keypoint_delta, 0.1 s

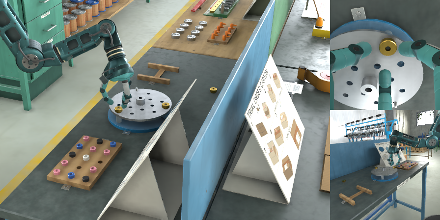R -143 845 1510, 0 100 0, -55 0 84, 42, tips 0 -29 152, 25 15 152, -25 15 152. Base. Camera 940, 1 50 86, 100 -1 0

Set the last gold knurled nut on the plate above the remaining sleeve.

R529483503505500509496500490t500500500i500500500m500500500 B500500500
